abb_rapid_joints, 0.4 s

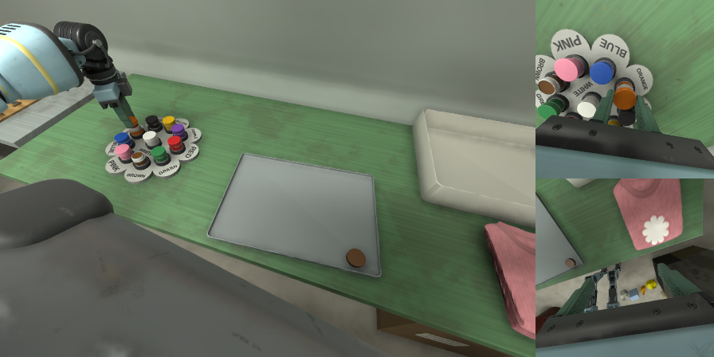R joints 146 65 -98 121 -69 100 -123, 394 -303 1083, 0 0 -100, 0 -100 0, 110. L joints 108 72 -82 64 -92 90 -56, 490 634 921, 0 0 -100, 74 67 0, 36. Torso joints 416. Base. Head 25 52. Camera 177 32 1316, 56 26 -78, 42 -91 0
T_ROB_R: MoveAbsJ [146.0,65.0,-98.3,121.4,-69.0,99.7,-122.7], vmax, fine, tool0;
T_ROB_R: g_MoveTo 110.0;
T_ROB_L: MoveAbsJ [107.6,72.0,-81.8,63.8,-92.4,89.5,-56.0], vmax, fine, tool0;
T_ROB_L: g_MoveTo 36.0;
Set_torso [415.8];
Set_base [0.0,0.0,0.0];
Set_head [24.9,51.7];

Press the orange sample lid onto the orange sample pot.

T_ROB_L: MoveAbsJ [106.3,71.9,-82.0,63.8,-92.2,88.0,-55.9], vmax, fine, tool0;
T_ROB_L: g_MoveTo 28.1;
